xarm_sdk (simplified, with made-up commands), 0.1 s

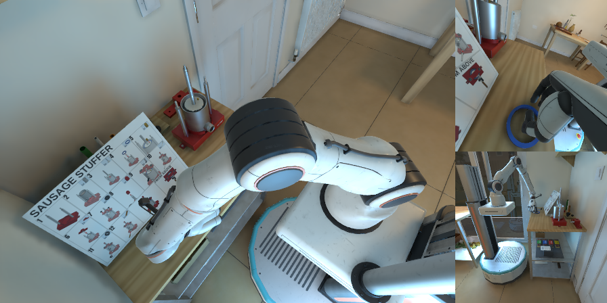R 440 259 766, 24 -5 -97, -22 -98 0, 10, tips 24 44 154, 25 90 157, 9 62 106, -14 57 94, -30 56 84. Base. Camera 157 374 1614, 36 -37 -86, -77 -63 -5
arm.set_servo_cartesian([439.7, 258.6, 766.0, -179.9, -14.4, -12.7])
arm.set_gripper_position(63)
arm.move_thumb(24.4, 44.3, 154.2)
arm.move_index(24.6, 89.6, 156.6)
arm.move_middle(9.4, 61.9, 105.7)
arm.move_ring(-13.8, 57.1, 94.1)
arm.move_little(-29.8, 55.7, 84.3)
base.move(0.0, 0.0, 0.0)

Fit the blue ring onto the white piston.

arm.set_servo_cartesian([440.2, 258.4, 763.3, -179.9, -14.4, -12.7])
arm.set_gripper_position(61)
arm.move_thumb(24.5, 44.4, 154.2)
arm.move_index(24.6, 89.4, 156.5)
arm.move_middle(9.3, 62.0, 105.9)
arm.move_ring(-13.9, 57.1, 94.3)
arm.move_little(-29.4, 55.8, 84.3)
base.move(-0.2, 0.0, 0.0)
